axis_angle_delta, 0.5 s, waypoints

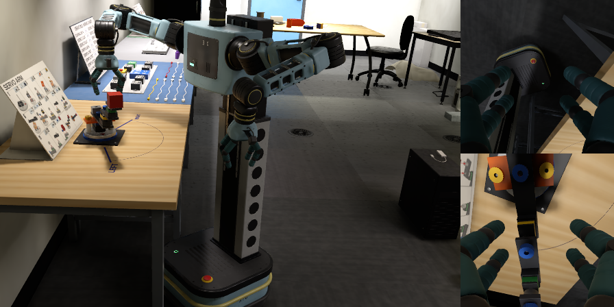R 395 -206 210, 2 6 -100, -97 25 0, 67, tips 18 -42 131, 19 42 131, -19 42 131, -19 -42 131. L 283 440 135, -6 -16 -98, 94 -35 0, 54, tips 19 35 131, 19 -35 131, -19 -35 131, -19 35 131. Base. Camera 1132 1425 674, -59 -72 -37, -78 62 6

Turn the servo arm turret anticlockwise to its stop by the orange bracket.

right position: 4.4 -5.5 -4.5; rotation: 0.01 -0.02 -1.00 59.4; thumb: 0.0 0.0 0.0; index: 0.0 0.0 0.0; middle: 0.0 0.0 0.0; ring: 0.0 0.0 0.0
left position: 0.0 0.0 0.0; rotation: 0.92 -0.38 -0.08 0.1; thumb: 0.0 -0.1 0.0; index: 0.0 0.0 0.0; middle: 0.0 0.0 0.0; ring: 0.0 0.0 0.0
base: 0.0 0.0 0.0
